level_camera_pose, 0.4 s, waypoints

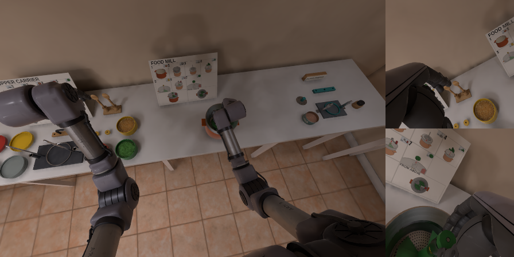R 171 737 421, -1 100 0, 13 0 99, 24, tips 15 27 124, 22 66 125, 5 65 124, -11 40 59, -27 37 54. L -374 468 273, 0 100 0, 35 0 -94, 96, tips 15 12 123, 26 -105 124, 5 -106 125, -16 -106 122, -40 -102 103. Base. Camera 930, 0 92 40, 100 0 0
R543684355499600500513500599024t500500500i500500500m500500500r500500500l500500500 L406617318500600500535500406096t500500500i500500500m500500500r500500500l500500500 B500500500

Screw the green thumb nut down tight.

R543686355498600500526500597009t503529490i499486496m500487495r500501498l500501498
